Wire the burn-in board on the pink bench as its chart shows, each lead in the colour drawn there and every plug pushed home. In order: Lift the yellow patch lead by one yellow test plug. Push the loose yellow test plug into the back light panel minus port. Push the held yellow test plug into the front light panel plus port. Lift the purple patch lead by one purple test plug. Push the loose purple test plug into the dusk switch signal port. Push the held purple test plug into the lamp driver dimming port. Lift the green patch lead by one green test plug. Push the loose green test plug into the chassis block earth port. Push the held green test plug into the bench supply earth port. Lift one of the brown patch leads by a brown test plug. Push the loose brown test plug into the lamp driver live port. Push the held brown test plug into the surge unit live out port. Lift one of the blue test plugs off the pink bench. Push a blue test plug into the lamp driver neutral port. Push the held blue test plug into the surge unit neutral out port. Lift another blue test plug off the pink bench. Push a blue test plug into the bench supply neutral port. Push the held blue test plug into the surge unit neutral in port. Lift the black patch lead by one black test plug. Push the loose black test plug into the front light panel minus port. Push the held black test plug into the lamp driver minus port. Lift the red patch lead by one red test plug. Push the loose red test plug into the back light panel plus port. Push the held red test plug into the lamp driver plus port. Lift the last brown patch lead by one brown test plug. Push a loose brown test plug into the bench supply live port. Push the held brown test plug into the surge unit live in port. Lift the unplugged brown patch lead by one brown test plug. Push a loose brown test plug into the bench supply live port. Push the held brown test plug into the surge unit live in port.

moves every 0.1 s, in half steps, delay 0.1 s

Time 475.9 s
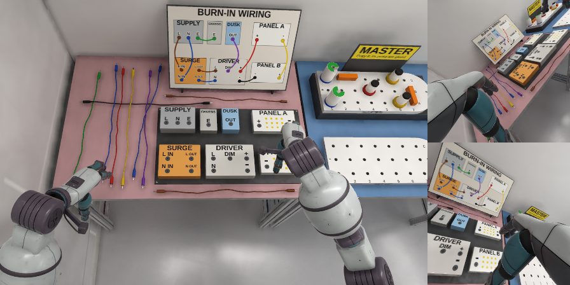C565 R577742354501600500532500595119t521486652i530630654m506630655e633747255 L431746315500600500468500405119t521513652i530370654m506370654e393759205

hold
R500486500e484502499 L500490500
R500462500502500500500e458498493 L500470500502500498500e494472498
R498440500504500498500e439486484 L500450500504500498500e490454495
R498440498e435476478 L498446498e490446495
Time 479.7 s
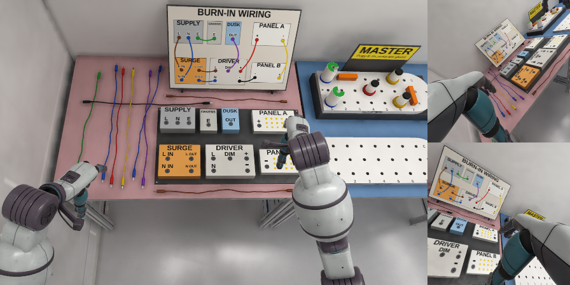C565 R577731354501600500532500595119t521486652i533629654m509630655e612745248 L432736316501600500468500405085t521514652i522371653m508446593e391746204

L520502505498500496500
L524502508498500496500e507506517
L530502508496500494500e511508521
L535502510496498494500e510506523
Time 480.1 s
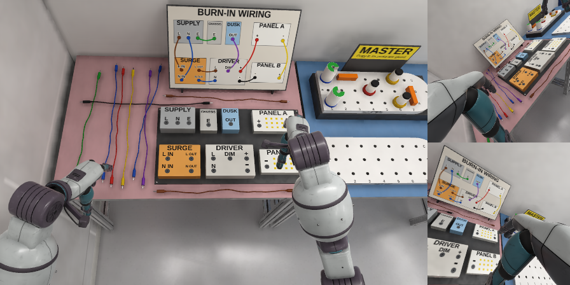C565 R577731354501600500532500595119t521486652i533629654m509630655e612745249 L436736317503600498468500405085t521514652i522371653m508446593e391746207

L539502511496498494500e508502523
L543504511496500494500e508504525
L545504511495500492500e510504529
L549500513495498492500e512504533
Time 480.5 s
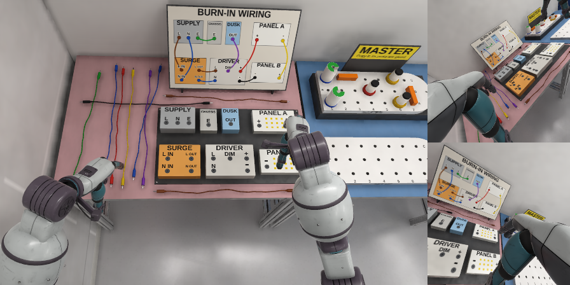C565 R577732354501600500532500595119t521486652i533629654m509630655e612745248 L444737319508600495469498405085t521514652i522371653m508446593e393747212

L553500514495498492500e512502535
L559500512494498494500e514502537
L561500510493498491500e513500539
L563496510493498491500e513498539
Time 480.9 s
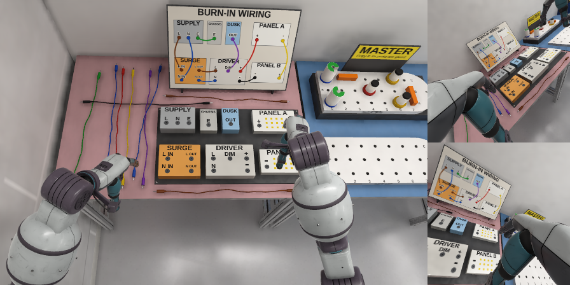C565 R577732354501600500532500595119t521486652i533629654m509630655e612745249 L456737321513599491470495405085t521514652i522371653m508446593e395747219

L565500510493498491500e515498541
L567496511492498493500e517498543
L570496509492498493500e519496545
L572494507492498493500e517494545
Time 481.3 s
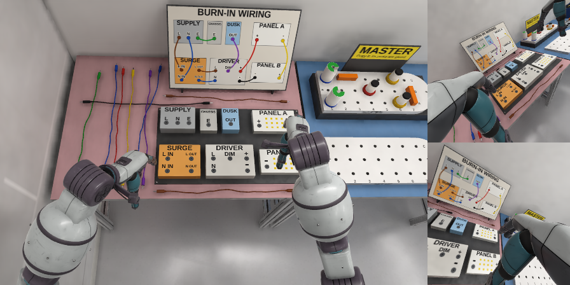C565 R577731354501600500532500595119t521486652i533629654m509630655e612745248 L470736323518597485471491405085t521514652i522371653m508446593e398746228

L574496505490496493500e517492547
L572496503490496493500e517490547
L572492503490496495500e519486549
L570494501490496497500e519484547
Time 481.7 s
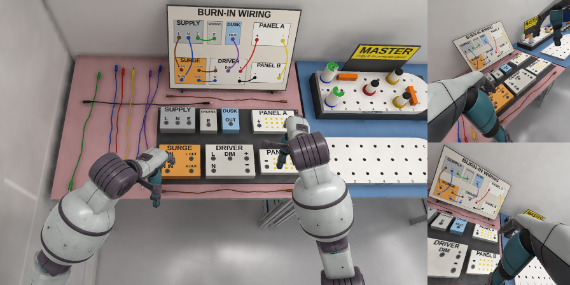C565 R577731354501600500532500595119t521486652i533629654m509630655e612745249 L484735323521595479473485405085t521514652i522371653m508446593e401744238

L570492499490494497500e519480549
L568494497490492497500e517480547
L566496496490492499500e517476547
L562494496492492501500e517472547
